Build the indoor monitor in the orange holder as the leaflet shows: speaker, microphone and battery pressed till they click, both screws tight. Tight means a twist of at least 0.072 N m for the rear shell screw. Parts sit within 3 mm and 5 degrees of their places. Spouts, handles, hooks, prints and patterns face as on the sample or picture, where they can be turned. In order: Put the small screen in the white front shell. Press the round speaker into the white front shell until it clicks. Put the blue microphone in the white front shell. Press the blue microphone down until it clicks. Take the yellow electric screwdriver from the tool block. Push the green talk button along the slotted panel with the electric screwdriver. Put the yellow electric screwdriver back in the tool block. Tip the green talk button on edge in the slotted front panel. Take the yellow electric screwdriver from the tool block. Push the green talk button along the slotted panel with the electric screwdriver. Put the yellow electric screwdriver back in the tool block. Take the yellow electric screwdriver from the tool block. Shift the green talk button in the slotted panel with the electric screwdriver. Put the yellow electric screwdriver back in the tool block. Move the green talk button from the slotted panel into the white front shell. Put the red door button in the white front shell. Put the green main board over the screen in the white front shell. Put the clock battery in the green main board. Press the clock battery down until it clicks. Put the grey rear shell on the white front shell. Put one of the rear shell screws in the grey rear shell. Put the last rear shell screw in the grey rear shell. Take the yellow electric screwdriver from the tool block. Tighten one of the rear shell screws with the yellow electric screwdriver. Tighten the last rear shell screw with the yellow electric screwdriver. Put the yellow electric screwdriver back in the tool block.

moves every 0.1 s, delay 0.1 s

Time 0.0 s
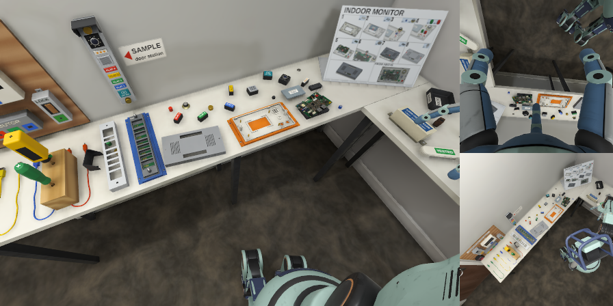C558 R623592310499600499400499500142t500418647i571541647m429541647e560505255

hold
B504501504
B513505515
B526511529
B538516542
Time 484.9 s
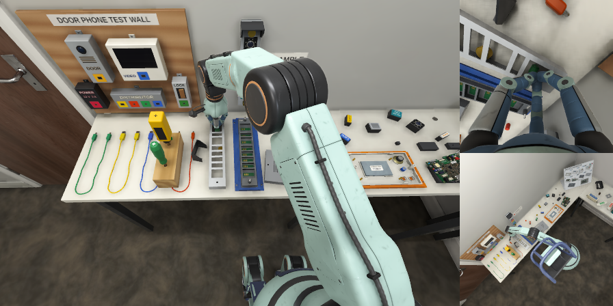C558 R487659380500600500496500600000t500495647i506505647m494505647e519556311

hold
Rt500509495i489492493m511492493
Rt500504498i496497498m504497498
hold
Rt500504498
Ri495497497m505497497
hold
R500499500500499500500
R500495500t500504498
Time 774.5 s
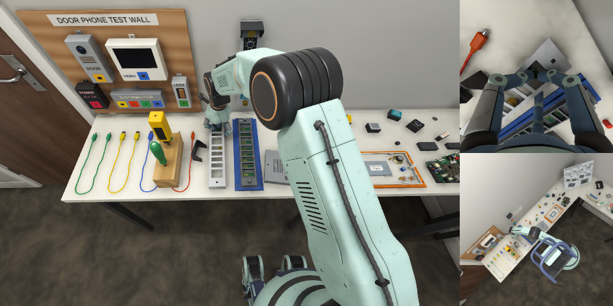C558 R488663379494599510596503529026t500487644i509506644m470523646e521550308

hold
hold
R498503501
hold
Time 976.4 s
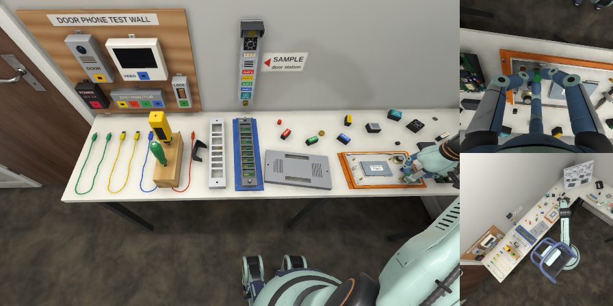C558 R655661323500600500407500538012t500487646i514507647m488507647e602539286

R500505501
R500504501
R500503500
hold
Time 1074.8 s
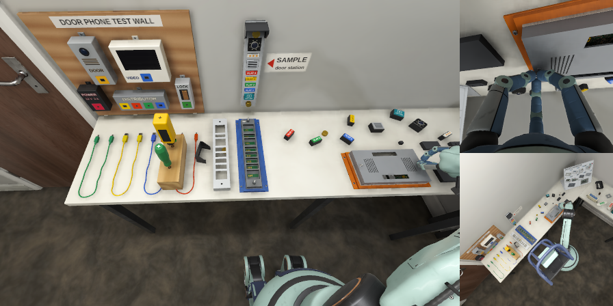C558 R669655334504587549421473556003t500490647i508505647m492505647e610540278

R500495500498500500500t500494500i505503500m495503500
R499492501492500501500t500491500i508505500m492505500
R499490502487500501500t500492500
R500489503483500501500m495503500
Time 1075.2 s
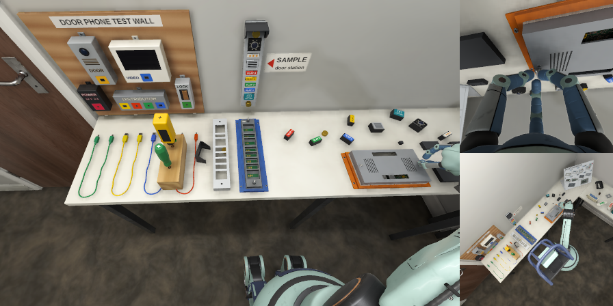C558 R669653334503591542422477557015t500484647i513508647m487507647e608538279

R501489502482500501500
R501491501484500501500
R501493500488501501500
R500497500493501500500
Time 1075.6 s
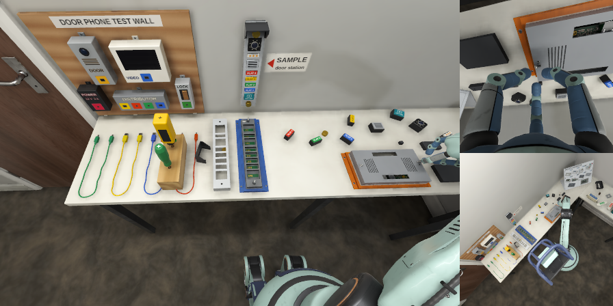C558 R669648334502598519422489561021t500481647i516509647m484509647e606540283

R500499500498500500500
hold
hold
hold
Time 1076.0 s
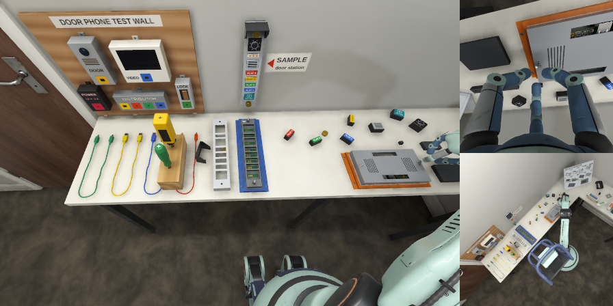C558 R669648334502599516422491562022t500481647i516509647m484510647e606541283

Rt500497501i503502501m497502501
Rt500482505i516509505m484509505
Rt500460505i535520505m465520505
Rt500448500i546527500m454526500
Rt500457495i539523495m461523495
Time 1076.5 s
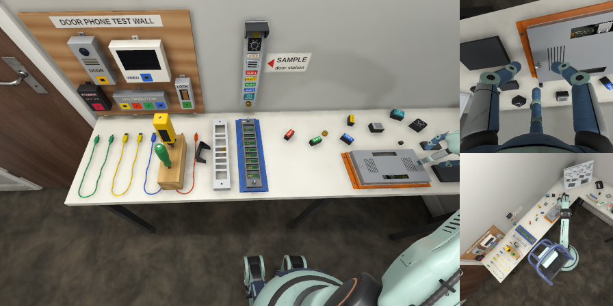C558 R669648334502599516422491562076t500452653i540523653m460523653e606541283

hold
Rt500490497m490506496
hold
hold
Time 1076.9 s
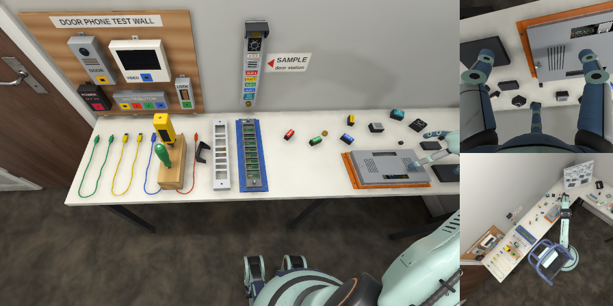C558 R669648334502599516422491562142t500418647i570541647m430541647e606541283

hold
Rt500513500i490494500m510494500
Rt500512500
Rt500510499i492495499m509494500
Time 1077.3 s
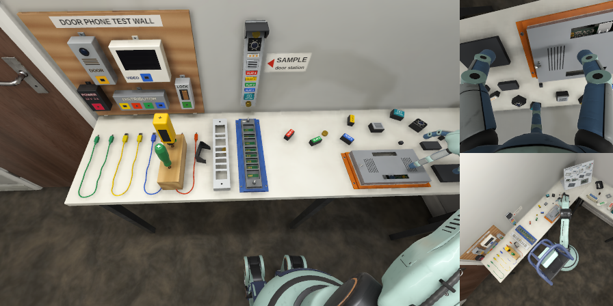C558 R669648334502599516422491562133t500425648i565538648m435538647e606541283

Rt500506499i492495499m509495499
Rt500506500i491495500m510494500
Rt500506500i491494500m510494500
Rt500506500i490494500m511494500
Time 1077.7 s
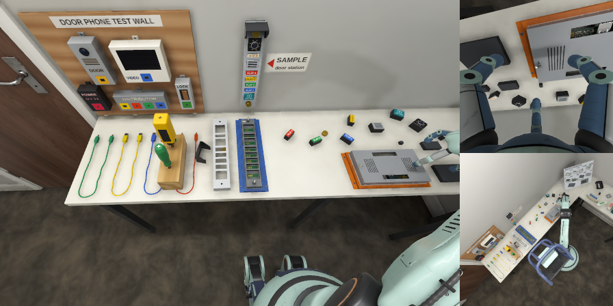C558 R669648334502599516422491562107t500436647i553530647m448530647e606541283

Rt500507500i491495500m510494500
Rt500508500i490495500m510494500
Rt500508500i490494498m510494496
Rt500508500i490494494m510494492
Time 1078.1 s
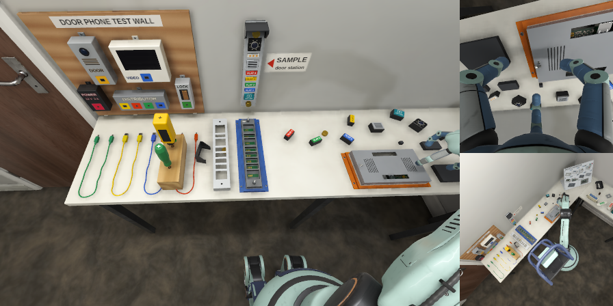C558 R669648334502599516422491562082t500445647i541524647m461522646e606541283

Rt500508500i490494490m512493487
Rt500509499i489494488m510494490
Rt500512493i490494491m509495494
Rt500512490i491495496m509495498
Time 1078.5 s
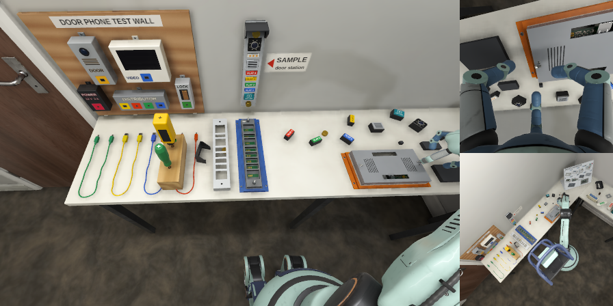C558 R669648334502599516422491562056t500455646i528516635m473515634e606541283

Rt500512488i492495499m511494499
Rt500511492i490494500m505497500
Rt500508496i495497500m505497500
Rt500506499i495497500
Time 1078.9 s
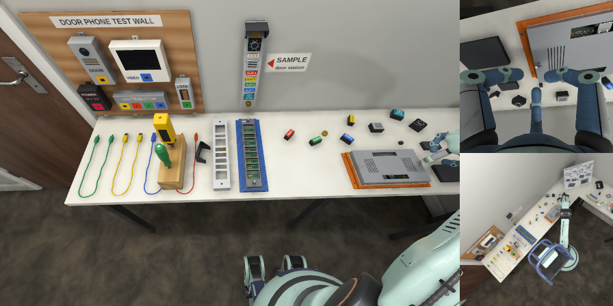C558 R669648334502599516422491562029t500472633i517510633m483510633e606541283

Rt500505500
Rt500505500
Rt500507500
hold
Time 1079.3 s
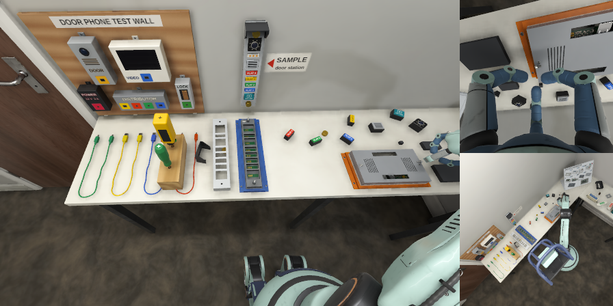C558 R669648334502599516422491562021t500479633i515508633m485509633e606541283

Rt500501499i499499499m502499499
Rt500502498i496498497m505497497
Rt500502500i500501500m499500500
Rm498501501
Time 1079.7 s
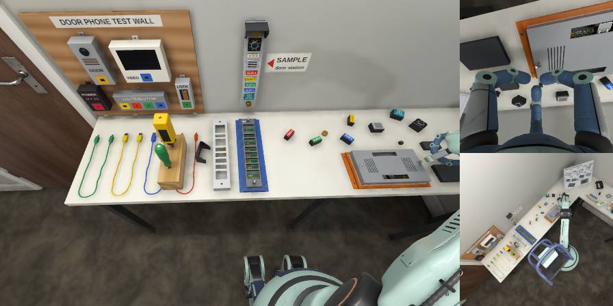C558 R669648334502599516422491562015t500482632i512507632m488507631e606541283

Ri502501501
hold
R499500500
B500499500
R497500500 B500497500
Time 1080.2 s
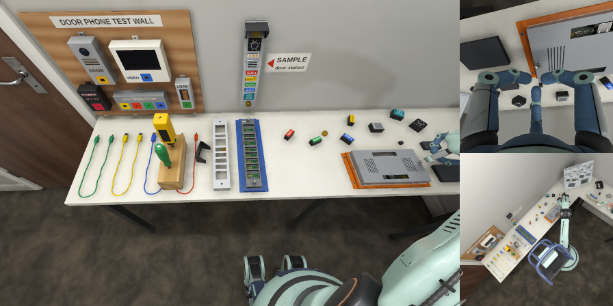C558 R669648334502599516422491562017t500483633i514508633m485508633e606541283

R496501500 B500496500
R495501500 B500495500
R494500500 B500494500
R492499500 B500492500
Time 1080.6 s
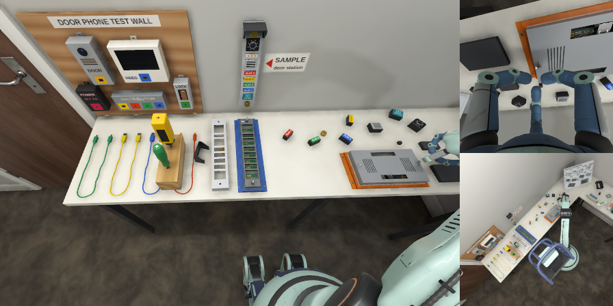C558 R668648334502599516422491562017t500483633i514508633m485508633e605540283

R491500500 B501491500
R491500500 B501490500
R490500499 B500489500
R488500499 B500488500
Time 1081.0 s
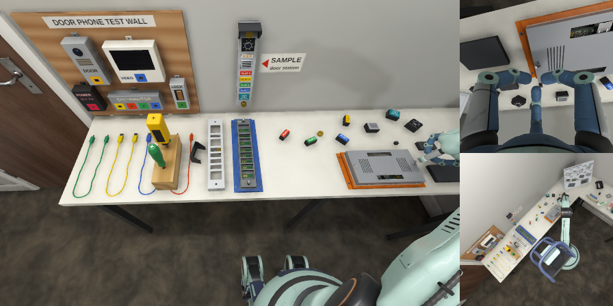C559 R663648334502599516422492562017t500483633i514508633m485508633e603537283

R487500499 B500487500
R486500500 B501486500
R486500500 B501485500
R486500499 B501485500
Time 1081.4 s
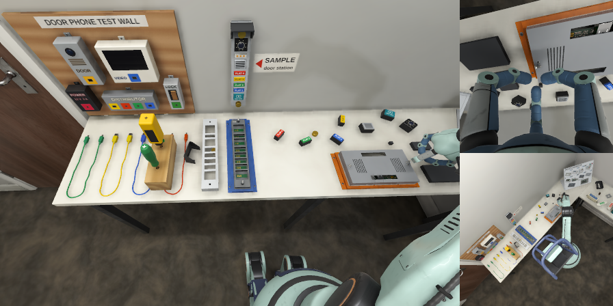C558 R657648333502599516422492562017t500483633i514508633m485508633e600534283

R485500499 B500485499
R484500499 B500484499
R484500499 B500483500
R484501500 B501483500
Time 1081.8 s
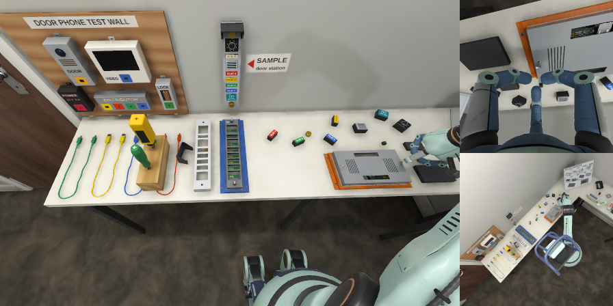C558 R651648333502599516422492562017t500483633i514508633m485508633e596531283

R484500500 B501484500
R483500499 B501484500
R483500499 B500483500
R485500499 B500483500
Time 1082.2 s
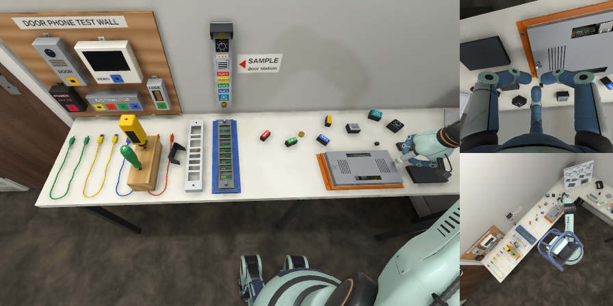C558 R644648333502599516422492562017t500483633i514508633m485508633e592528282

R485500499 B500484500
R484500500 B501484500
R484500500 B501485500
R486500499 B501486500
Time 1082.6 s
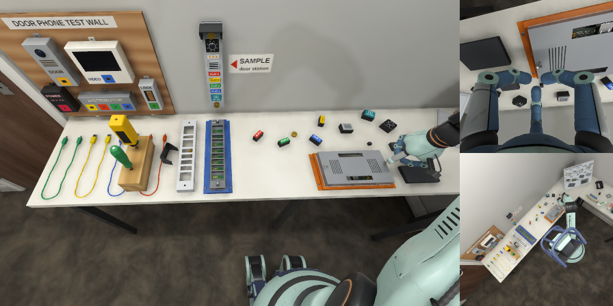C558 R637648333502599516422492562017t500483633i514508633m485508633e588526282

R486500499 B500486500
R487500500 B500487500
R488500500 B500488500
R489500500 B501489500
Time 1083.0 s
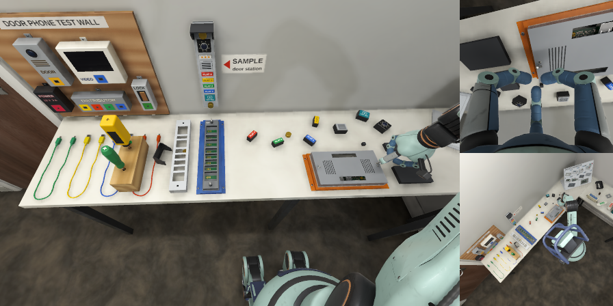C558 R631648333502599516422492562017t500483633i514508633m485508633e585524282

R490500500 B501490500
R491500499 B500490500
R493500499 B500492500
R494500499 B500493500
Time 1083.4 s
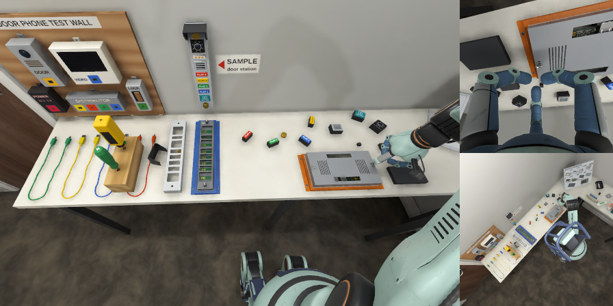C559 R627648332502599516422492562017t500483633i514508633m485508633e582523281

R494500500 B500495499
R496500500 B500496499
R497499500 B500497500
hold
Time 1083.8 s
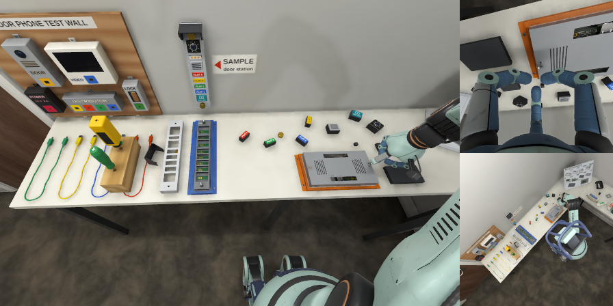C558 R625648332502599516422492562017t500483633i514508633m485508633e581522281

hold
hold
R500501500499502505500
R502502501499504510500
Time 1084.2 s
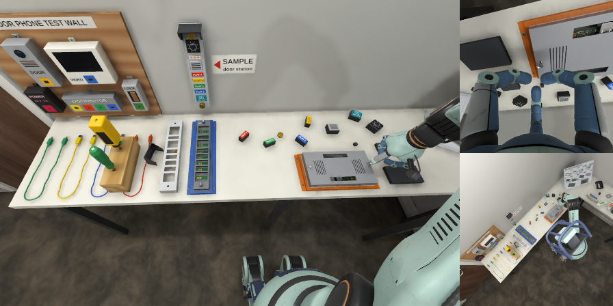C558 R624648332501599515422491562017t500483633i514508633m485508633e582523281

R503503501498505513500
R503504501497506515500
R503504501497506517500
R504504501497506517500
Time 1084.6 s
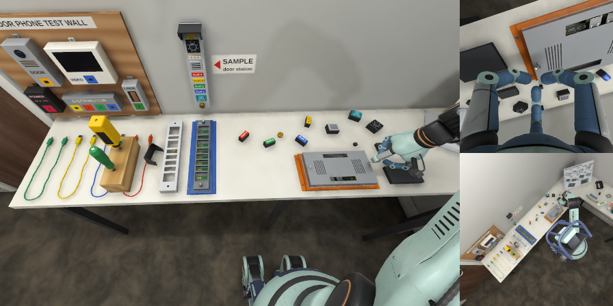C558 R625649333482598513431478569017t500483633i514508633m485508633e590529284

R503504502496506517500
R502504502496506516500
R503505501495506516500
R503505501495506517500
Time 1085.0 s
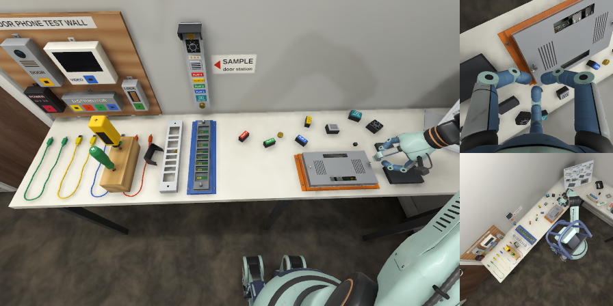C558 R625650333459591510445467576017t500483633i514508633m485508633e600538287

R503505501495505517500
R503504501494505517500
R502505501494505516500
R502505501494505516500
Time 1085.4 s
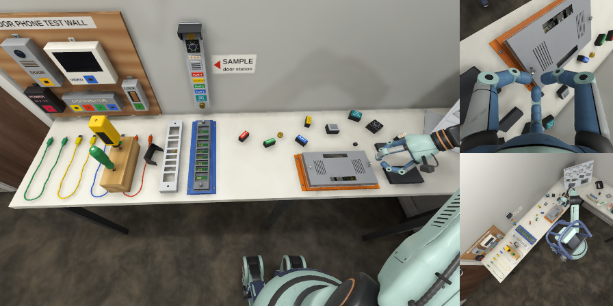C558 R626652334438578507460462584018t500483633i514508633m485508633e610551289

R502504501494504514500
R501504501495503511500
hold
hold
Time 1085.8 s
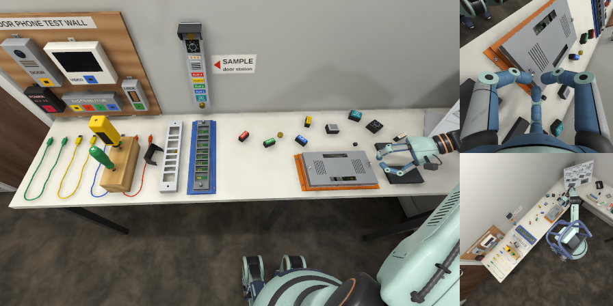C558 R626653334426567505472462588018t500483633i514508633m485508633e614561291

R500500500500500500500
hold
hold
hold
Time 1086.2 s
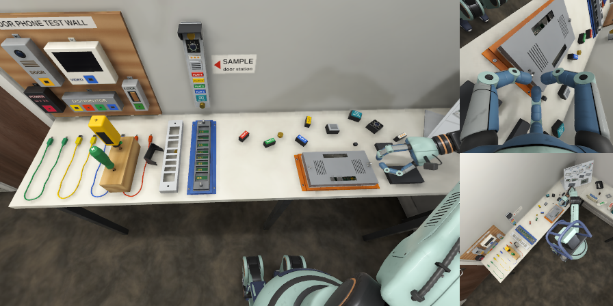C558 R626653334425566505473462588018t500483633i514508633m485508633e615562291

hold
R500504500500501500500
R499508500
R499511500500501501500
R498511500500501501500
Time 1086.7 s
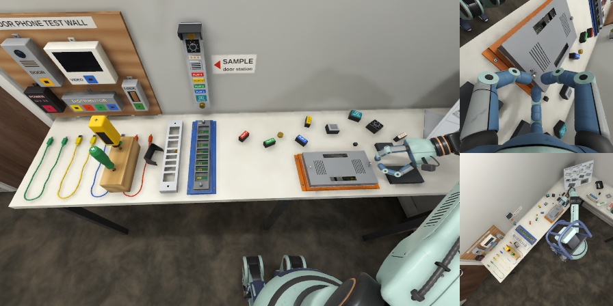C558 R626656334425566505474462589018t500483633i514508633m485508633e615563291

R497509500500501500500
R495506501
R496504501
R497503500
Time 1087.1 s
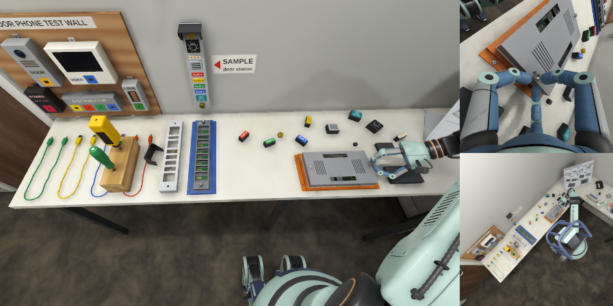C558 R624659335425565506475462589018t500483633i514508633m485508633e616564292

hold
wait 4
R499500501
Rt500505500i496498500m505498500
hold
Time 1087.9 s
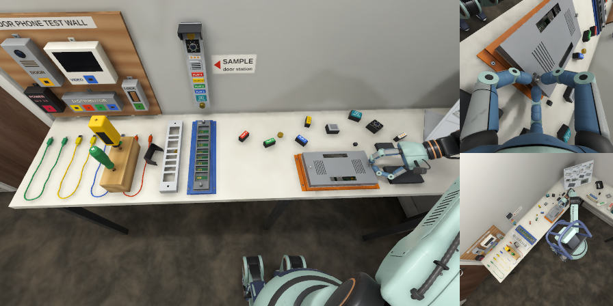C558 R624660335425565506475462589017t500483633i514508633m485508633e615564292

Rt500505500i496497500m505497500
Rt500504500i496497500m505497500
Rt500504500i496497500m504497500
Rt500504500i495498500m505497500
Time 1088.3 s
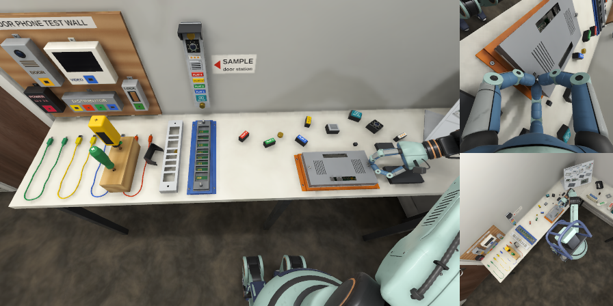C558 R624660335425565506475462589006t500489633i510505633m491506633e615564292

Rt500500499i499500499m501499499
Rt500502498i496498496m504498496
Ri496497496m504498496
Ri497498497m503499497
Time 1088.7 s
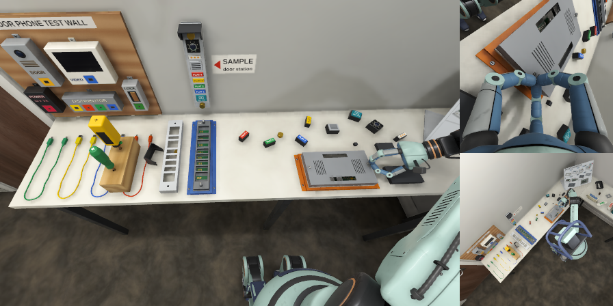C558 R624660335425565506475462589002t500491632i508505633m493504633e615564292

Rm503499498
hold
hold
R500499500
